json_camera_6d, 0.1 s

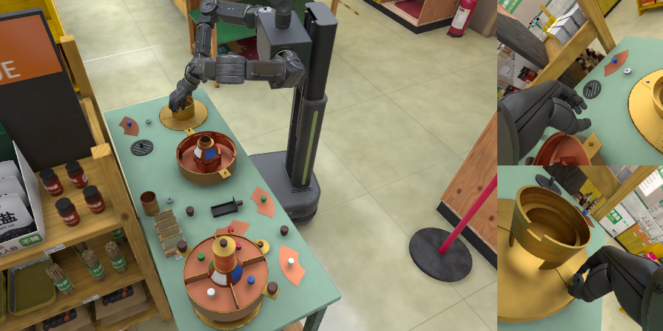R -314 -333 1850, -3 67 74, -94 24 -25, 12, tips 13 22 105, 12 55 106, 5 38 58, -8 34 52, -18 35 47. L -291 -239 1569, -1 68 73, 93 -27 26, 16, tips 13 -25 105, 20 -54 105, 5 -53 105, -9 -34 56, -18 -33 50. Base. Camera 1170, 1 -68 -74
{"right": {"position": [-0.314, -0.333, 1.850], "rotation": [0.349, 0.699, -0.624, -0.937, 0.242, -0.253], "gripper": 0.012, "thumb": [0.013, 0.022, 0.105], "index": [0.012, 0.055, 0.106], "middle": [0.005, 0.038, 0.058], "ring": [-0.008, 0.034, 0.052], "little": [-0.018, 0.035, 0.047]}, "left": {"position": [-0.291, -0.239, 1.569], "rotation": [-0.374, -0.683, 0.627, 0.928, -0.268, 0.261], "gripper": 0.016, "thumb": [0.013, -0.025, 0.105], "index": [0.020, -0.054, 0.105], "middle": [0.005, -0.053, 0.105], "ring": [-0.009, -0.034, 0.056], "little": [-0.018, -0.033, 0.050]}, "base": [0.000, 0.000, 0.000]}

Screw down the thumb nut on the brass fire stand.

{"right": {"position": [-0.313, -0.332, 1.850], "rotation": [0.349, 0.699, -0.624, -0.937, 0.243, -0.252], "gripper": 0.017, "thumb": [0.013, 0.018, 0.104], "index": [0.012, 0.059, 0.106], "middle": [0.005, 0.038, 0.058], "ring": [-0.008, 0.034, 0.052], "little": [-0.018, 0.035, 0.046]}, "left": {"position": [-0.290, -0.239, 1.569], "rotation": [-0.374, -0.683, 0.628, 0.927, -0.268, 0.261], "gripper": 0.016, "thumb": [0.012, -0.025, 0.105], "index": [0.020, -0.054, 0.105], "middle": [0.005, -0.054, 0.105], "ring": [-0.009, -0.033, 0.055], "little": [-0.018, -0.033, 0.049]}, "base": [0.000, 0.000, 0.000]}
